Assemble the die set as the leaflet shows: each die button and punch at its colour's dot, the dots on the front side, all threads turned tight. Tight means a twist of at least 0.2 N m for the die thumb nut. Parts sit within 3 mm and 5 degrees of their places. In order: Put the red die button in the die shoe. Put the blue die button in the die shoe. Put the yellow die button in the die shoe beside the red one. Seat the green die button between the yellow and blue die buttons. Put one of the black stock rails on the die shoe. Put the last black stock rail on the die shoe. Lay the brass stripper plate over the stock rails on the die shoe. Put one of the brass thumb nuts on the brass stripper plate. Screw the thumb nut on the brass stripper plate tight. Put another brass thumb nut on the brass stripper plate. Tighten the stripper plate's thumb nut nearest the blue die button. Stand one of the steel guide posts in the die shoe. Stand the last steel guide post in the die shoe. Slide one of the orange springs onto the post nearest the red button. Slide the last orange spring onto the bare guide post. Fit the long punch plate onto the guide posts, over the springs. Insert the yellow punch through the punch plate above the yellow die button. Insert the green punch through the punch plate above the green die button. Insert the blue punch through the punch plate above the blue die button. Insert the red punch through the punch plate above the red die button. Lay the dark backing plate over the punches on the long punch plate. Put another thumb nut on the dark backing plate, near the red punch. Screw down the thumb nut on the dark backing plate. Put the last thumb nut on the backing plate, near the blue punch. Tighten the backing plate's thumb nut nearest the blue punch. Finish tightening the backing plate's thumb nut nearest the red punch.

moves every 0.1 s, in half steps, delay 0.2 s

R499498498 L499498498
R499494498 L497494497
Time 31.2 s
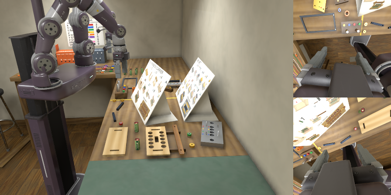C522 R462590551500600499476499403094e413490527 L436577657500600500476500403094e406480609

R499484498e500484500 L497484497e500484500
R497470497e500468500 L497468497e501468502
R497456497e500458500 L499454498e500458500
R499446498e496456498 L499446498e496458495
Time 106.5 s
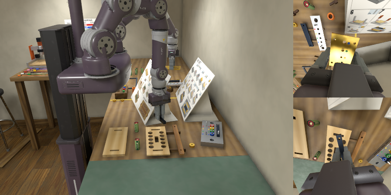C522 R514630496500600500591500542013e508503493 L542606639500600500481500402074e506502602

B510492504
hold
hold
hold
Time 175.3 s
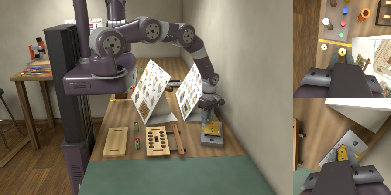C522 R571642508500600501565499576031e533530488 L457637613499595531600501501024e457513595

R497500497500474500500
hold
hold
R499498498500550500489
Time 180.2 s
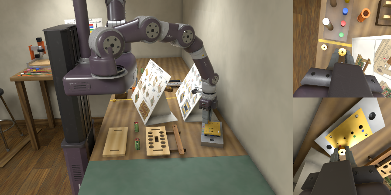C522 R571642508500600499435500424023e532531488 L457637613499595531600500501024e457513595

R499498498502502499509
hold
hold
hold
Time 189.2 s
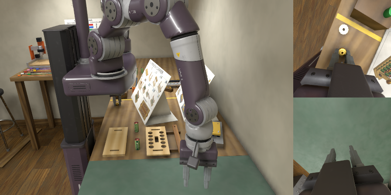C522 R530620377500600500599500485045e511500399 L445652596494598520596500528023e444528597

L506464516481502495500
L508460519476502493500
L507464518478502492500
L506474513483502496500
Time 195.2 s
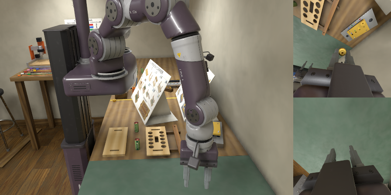C522 R531620377500600500599500485045e510499399 L557595487516591463591501541023e510490525

L526572409451500475500
L511568406455502477500
L497560402461506481500
L488556401463510484500
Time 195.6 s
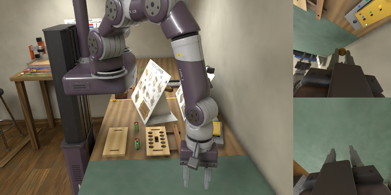C522 R531620377500600500599500485045e511499399 L563610468526572436592502539023e513514521

L480558403464514485500e535598442
Re502502499 L475564409466514487500e546598436
L477576425473512489500
L480582447479510494500
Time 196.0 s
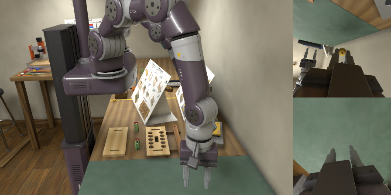C522 R530620377500600500599500485045e511499399 L560622446526550417595501531023e518536510

L482582476489506496500
L489574499
L494558505499498498500
L497540505
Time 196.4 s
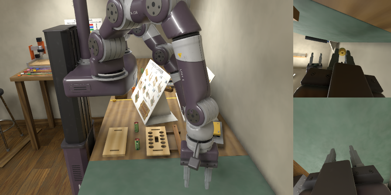C522 R531620377500600500599500485045e511499399 L557639435522538410597501524023e515560508

L498524504
L498514504
L498508504
hold
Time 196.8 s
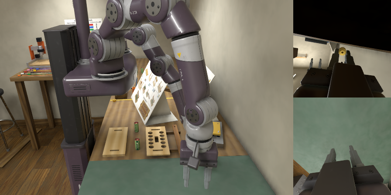C522 R530620377500600500599500485045e511499399 L557647435523537410597500525023e514567509

hold
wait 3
L497496503
L495496504
hold
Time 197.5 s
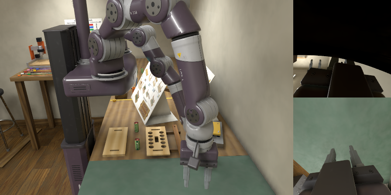C522 R530620377500600500599500485045e511499399 L557648435523538410597500525023e514568509

hold
hold
L498500501
L498504501
L498506501
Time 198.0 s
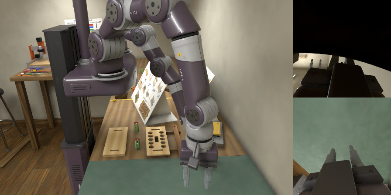C522 R530620377500600500599500485045e511499399 L557648436523538410597500525023e514568509

L497504503
L497498503
hold
hold
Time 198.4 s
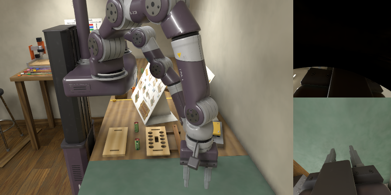C522 R530620377500600500599500485045e511499399 L557648435523537410597500525023e513569509

hold
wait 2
L498498501500500500510
L498498501500500500506
hold
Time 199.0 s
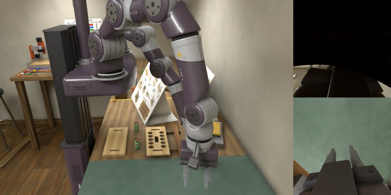C522 R530620377500600500599500485045e511499399 L557648436523537410597500525023e513569509

hold
hold
hold
L498496504500500500509
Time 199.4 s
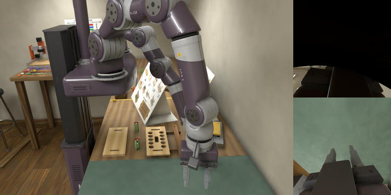C522 R530620377500600500599500485045e511499399 L557648435523538410597500525029e513569509

hold
L498498501
hold
L497486503
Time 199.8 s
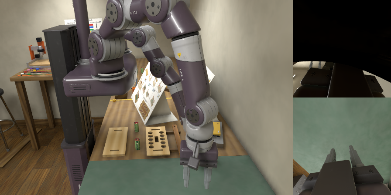C522 R530620377500600500599500485045e511499399 L557648436523538410597500525038e514568509

L497466503499502498500
L498440501
L500418503502500499500
L507408518507496502500
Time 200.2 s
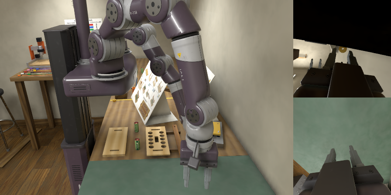C522 R530620377500600500599500485045e511499399 L557645436523537410597500525038e514565509

L514410543514492504500
L518416568522490508500
L518428588527488511500
L519434601531486513500
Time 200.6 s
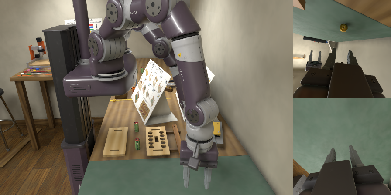C522 R530620377500600501599501485045e511499399 L559626442526544414596499529038e518535510

L512438606534486513500
L504438606537490514500
L496436602540494517500
L486430597542496520500
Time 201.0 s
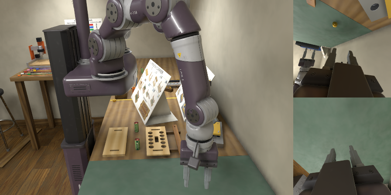C522 R531620377499600500599501485045e511499399 L562612463530565430592500539038e517510519

L476430590545500520500
L471434584545502520500
L470444571541500518500
L472454557537500516500
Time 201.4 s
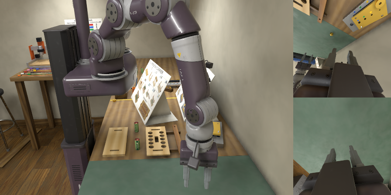C522 R530620377500600500599501485045e511499399 L559598483520586453591500540038e515485523

L470454555536500515500
L462450567537500516500
L456444585542500520500
L462450601537500516500
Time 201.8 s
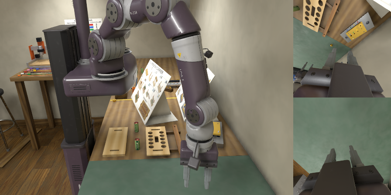C522 R531620377500600500599501485045e511499399 L553588494511596475591500541038e513475523

L469460611525500508500
L474472617512504505500
L479482619505508503500
L480488620504510502500
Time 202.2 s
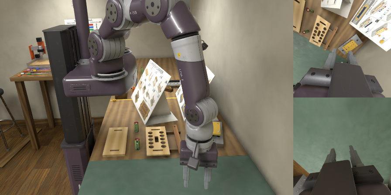C522 R530620377500600500599500485045e511499399 L545578517501600498592500540038e505465532

L477490620503510500500
L471492619503512500500
L467494620503512500500
L464496617503510500500
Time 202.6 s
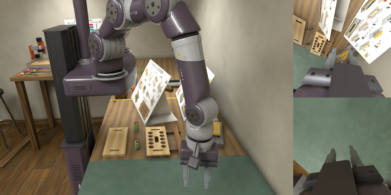C522 R531620377500600500599501485045e511499399 L541575542500600499594500533038e501461545

L460498616503508500500
L456498614503506500500
L448500610501506502500
L448500597501506502500
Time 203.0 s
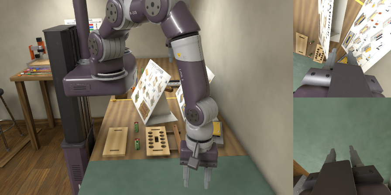C522 R530620377500600500599500485045e511499399 L534575566501600499596499526038e496460557

L454498579
L462498557504502502500
L472498539
L483498524
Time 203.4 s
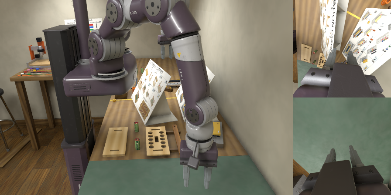C522 R530620377500600500599500485045e511499399 L525575583501600498597500523038e493460564

L489498515
L492500509
hold
hold
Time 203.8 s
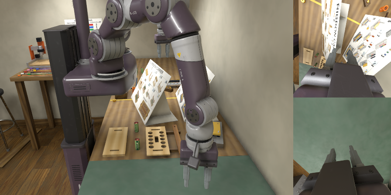C522 R531620377500600500599500485045e511499399 L521575589500600500597500523038e491460567

hold
R507498521506496501500
R517498543513490500500
R527498564518486500500
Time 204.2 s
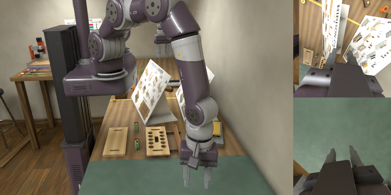C522 R531620379499600502599501486045e511499399 L521575589500600500597500523038e491460567

R532498577523484502500
R535496583525482502500
R535496583527482501500
R533498581527482501500
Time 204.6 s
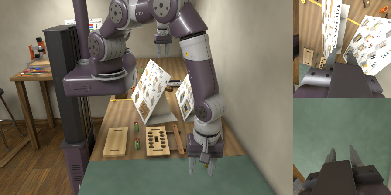C522 R538620394497599516600504498045e517501404 L521575589500600500597500523038e491460567

R533498581526482500500
R535496583526482500500
R533494581527482501500
R533494581527482501500
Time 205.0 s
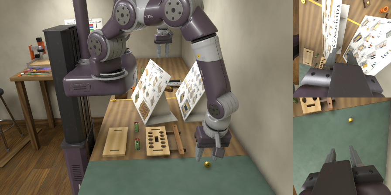C522 R546620411492594533599504512045e523504410 L521575589500600500597500523038e491460567

R535496583527482501500
R533500581527482501500
R530508574525484502500
R520534553518488500500
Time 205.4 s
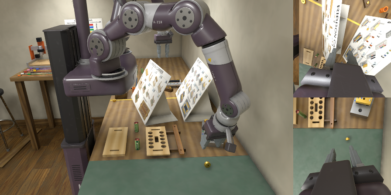C522 R554619428485586548596502526045e530510416 L521575589500600500597500523038e491460567

R510560531
R503576513
R500578503
R497570500
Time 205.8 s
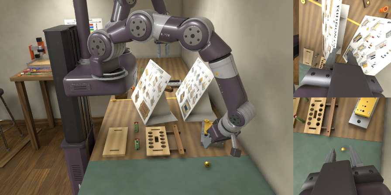C522 R557628436481582554595501532045e534520419 L521575589500600500597500523038e491460567

R497556500
R497538500
R497526500
R497514500
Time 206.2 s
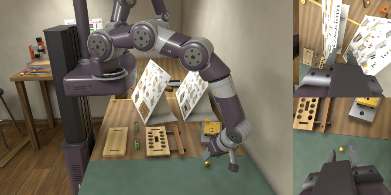C522 R557643436481582555595501532045e534536419 L521575589500600500597500523038e491460567

R500506500500500500500
R500502500
hold
hold
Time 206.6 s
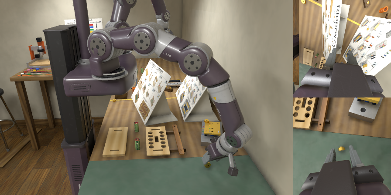C522 R557645436481582555595501532045e534539419 L521575589500600500597500523038e491460567

hold
hold
R497498500
R496498498
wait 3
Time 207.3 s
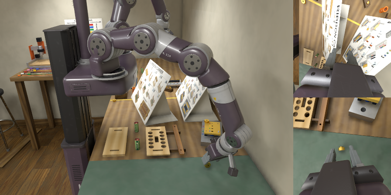C522 R557645436481582554595501532045e534539419 L521575589500600500597500523038e491460567

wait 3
R496500501500502500500
R494502502500506500500
R493506504500510500500
R493506504500512500500
R493508501500512500500
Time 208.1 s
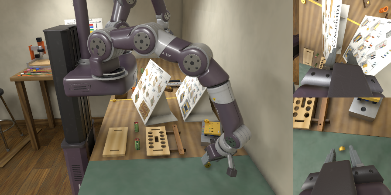C522 R556646436483582555596501529045e534539418 L521575589500600500597500523038e491460567

R494508499500510500500
R496508501
R498508501
R498510501
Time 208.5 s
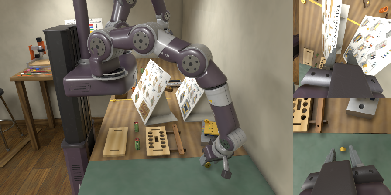C522 R555648436487582556598501522045e533539418 L521575589500600500597500523038e491460567

R498510501
R497508500500500497500
R497504500
R497502500
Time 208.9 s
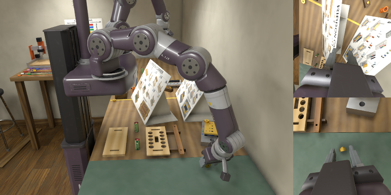C522 R555650436487582556598501521045e533542418 L521575589500600500597500523038e491460567

R498502501
R498502501
R498502501
R499502498
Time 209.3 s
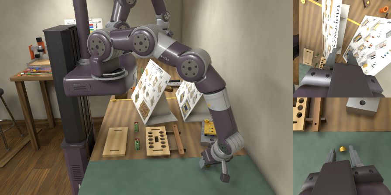C522 R555651436488582556598500521045e533543418 L521575589500600500597500523038e491460567

R499502498
hold
R498502501
hold
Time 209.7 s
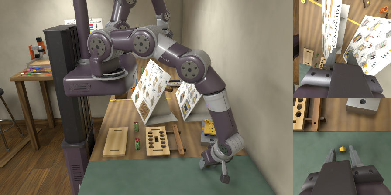C522 R555652436488582556598500521045e533544418 L521575589500600500597500523038e491460567

R498502501
hold
R497502500
R497502500
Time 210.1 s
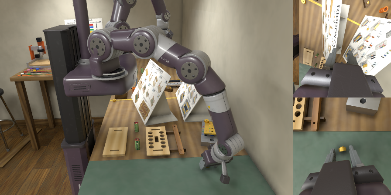C522 R555653436488582556598500521045e533544418 L521575589500600500597500523038e491460567

R497498500
hold
hold
hold
hold
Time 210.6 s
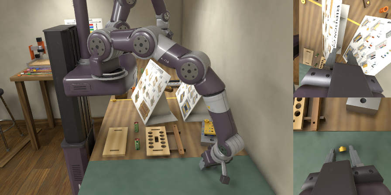C522 R555653436488582556598500521045e532545418 L521575589500600500597500523038e491460567

hold
hold
R500496500
R503496500498500501468
R500496500
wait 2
R500496500
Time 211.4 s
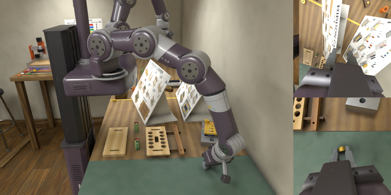C522 R555652436487582556598501521022e533544418 L521575589500600500597500523038e491460567

R500486500
R498474501
R497460500
R497452500
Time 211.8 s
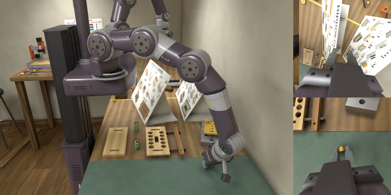C522 R556650436488582556598501521022e533541418 L521575589500600500597500523038e491460567

R497462500493498495500
R499480498485494491500
R499494496475492489500
R501500494470490486500
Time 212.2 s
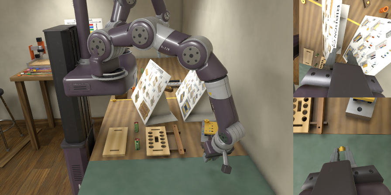C522 R555643436490585551597498523022e534531419 L521575589500600500597500523038e491460567

R501502494468490483500
R499500493468490483500
R499500493468490483500
R499500493466490484500
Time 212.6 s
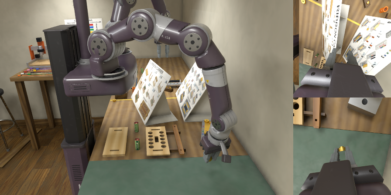C522 R556643435498595530595493531022e534523426 L521575589500600500597500523038e491460567

R501498494466490484500
R501498494468490483500
R499498493468490483500
R499498493468490483500e490498542
